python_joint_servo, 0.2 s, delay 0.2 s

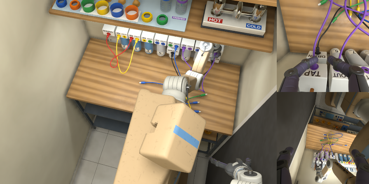R joints 119 12 -81 100 -66 33 5, 297 37 536, -10 47 -87, -98 -21 0, 126, tips 0 -74 146, 0 74 147. L joints 18 31 74 82 -27 -109 -48, 192 726 241, 4 14 -99, -100 -6 -5, 20, tips 0 18 146, 0 -18 146. Torso joints 752. Base. Camera 46 -233 1622, -16 41 -90, 97 24 -6
right.servo_j([2.074, 0.205, -1.411, 1.754, -1.145, 0.570, 0.080])
right.gripper.move(0.126)
right.move_thumb(0.000, -0.074, 0.146)
right.move_index(0.000, 0.074, 0.147)
left.servo_j([0.314, 0.539, 1.288, 1.427, -0.468, -1.904, -0.835])
left.gripper.move(0.020)
left.move_thumb(0.000, 0.018, 0.146)
left.move_index(0.000, -0.018, 0.146)
torso.move(0.752)
base.move(0.000, 0.000, 0.000)

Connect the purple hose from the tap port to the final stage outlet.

right.servo_j([2.076, 0.200, -1.412, 1.747, -1.145, 0.570, 0.080])
left.servo_j([0.228, 0.167, 1.582, 2.041, -0.475, -1.910, -0.754])
left.gripper.move(0.022)
left.move_thumb(0.000, 0.020, 0.146)
left.move_index(0.000, -0.019, 0.147)
